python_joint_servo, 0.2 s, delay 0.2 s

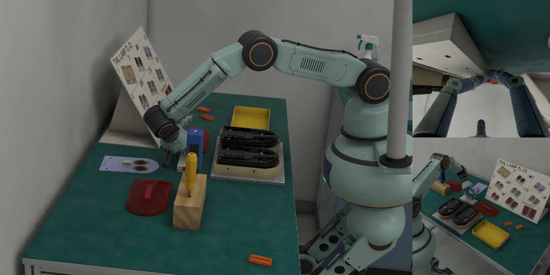R joints -17 63 64 -40 82 80, 528 16 32, -22 -71 -67, 77 -55 32, 75, tips 0 -3 144, 18 11 149, -97 56 127. Torso joints 275. Base. Camera 321 1789 871, 7 -91 -40, -99 -10 6
arm.servo_j([-0.304, 1.092, 1.114, -0.702, 1.431, 1.400])
arm.gripper.move(0.075)
arm.move_thumb(0.000, -0.003, 0.144)
arm.move_index(0.018, 0.011, 0.149)
arm.move_middle(-0.097, 0.056, 0.127)
torso.move(0.275)
base.move(0.000, 0.000, 0.000)

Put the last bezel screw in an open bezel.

arm.servo_j([-0.305, 1.070, 1.126, -0.701, 1.440, 1.394])
arm.gripper.move(0.073)
arm.move_index(0.018, 0.010, 0.149)
arm.move_middle(-0.096, 0.055, 0.129)
